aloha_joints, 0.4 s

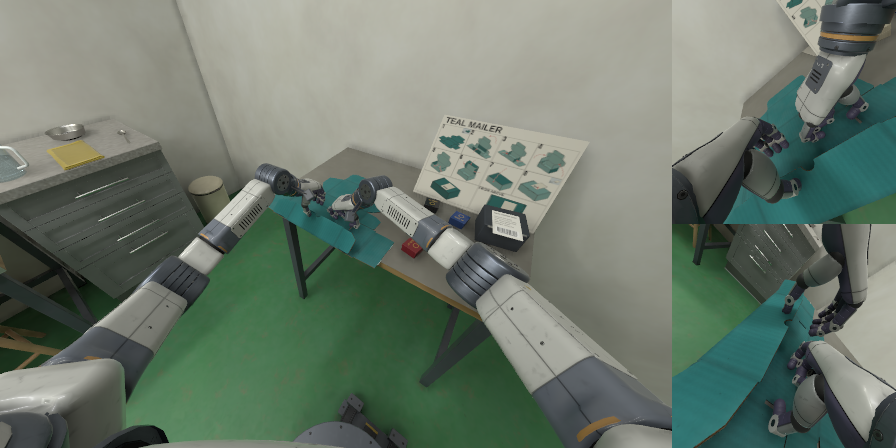R joints 66 4 -64 48 65 -53 -28, 704 45 799, 14 -6 -99, 49 87 1, 30, tips 15 16 107, 16 78 107, 6 44 75, -9 40 66, -21 39 60. L joints 52 24 -39 73 48 -60 -3, 719 148 852, 15 -8 -99, -86 48 -17, 48, tips 15 -13 124, 21 -75 125, 4 -76 125, -12 -77 122, -28 -78 109. Torso joints 624. Base. Head 6 44. Camera 125 8 1341, 72 8 -69, 11 -99 0
[0.915, 0.423, -0.675, 1.282, 0.842, -1.053, -0.046, 0.50, 0.015, -0.013, 0.124, 0.021, -0.075, 0.125, 0.004, -0.076, 0.125, -0.012, -0.077, 0.122, -0.028, -0.078, 0.109, 1.157, 0.066, -1.120, 0.845, 1.141, -0.933, -0.481, 0.31, 0.015, 0.016, 0.107, 0.016, 0.078, 0.107, 0.006, 0.044, 0.075, -0.009, 0.040, 0.066, -0.021, 0.039, 0.060, 0.624, 0.000, 0.000, 0.000, 0.111, 0.761]

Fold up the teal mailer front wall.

[1.065, 0.388, -0.691, 1.119, 0.938, -1.206, -0.171, 0.56, 0.015, -0.012, 0.124, 0.021, -0.082, 0.125, 0.004, -0.083, 0.125, -0.012, -0.083, 0.122, -0.027, -0.085, 0.109, 1.140, 0.046, -1.123, 0.791, 1.151, -0.910, -0.519, 0.34, 0.019, 0.014, 0.108, 0.015, 0.080, 0.110, 0.006, 0.044, 0.075, -0.010, 0.040, 0.066, -0.021, 0.039, 0.060, 0.623, 0.000, 0.000, 0.000, 0.112, 0.760]
